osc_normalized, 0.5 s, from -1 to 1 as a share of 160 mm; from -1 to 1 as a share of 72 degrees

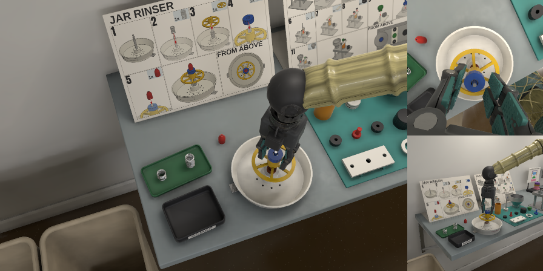R 698 1 134, 0 0 -100, -92 -40 0, 42. Camera 416 369 975, 43 -27 -86, -57 -82 -3

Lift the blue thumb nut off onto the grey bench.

[-0.005, -0.001, -0.004, 0.000, -0.003, -0.424, 0.25]
